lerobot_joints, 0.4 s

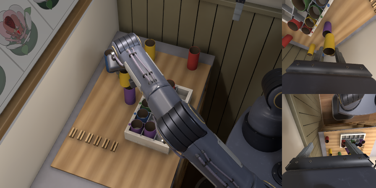R joints -14 -17 -5 86 -23 112 1, 259 -334 401, 0 0 -100, 1 100 0, 110. L joints -24 51 19 62 -25 60 -16, 571 -119 200, 21 -33 -92, 85 52 1, 39. Torso joints 500. Base. Camera 235 605 1183, 21 -54 -82, -94 -34 -1
{"right_j1.pos": -13.6, "right_j2.pos": -16.5, "right_j3.pos": -5.4, "right_j4.pos": 85.8, "right_j5.pos": -22.9, "right_j6.pos": 111.7, "right_j7.pos": 0.6, "right_grip.pos": 100, "left_j1.pos": -23.5, "left_j2.pos": 51.4, "left_j3.pos": 18.6, "left_j4.pos": 61.8, "left_j5.pos": -24.8, "left_j6.pos": 59.9, "left_j7.pos": -15.6, "left_grip.pos": 35, "t1.pos": 500.2, "forward.pos": 0.0, "left.pos": 0.0, "turn_left.pos": 0.0}

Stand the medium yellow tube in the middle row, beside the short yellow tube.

{"right_j1.pos": -13.6, "right_j2.pos": -16.5, "right_j3.pos": -5.4, "right_j4.pos": 85.8, "right_j5.pos": -22.9, "right_j6.pos": 111.7, "right_j7.pos": 0.6, "right_grip.pos": 100, "left_j1.pos": -27.7, "left_j2.pos": 40.7, "left_j3.pos": 19.2, "left_j4.pos": 82.6, "left_j5.pos": -26.1, "left_j6.pos": 51.9, "left_j7.pos": -3.9, "left_grip.pos": 31, "t1.pos": 500.1, "forward.pos": 0.1, "left.pos": 0.0, "turn_left.pos": 0.0}
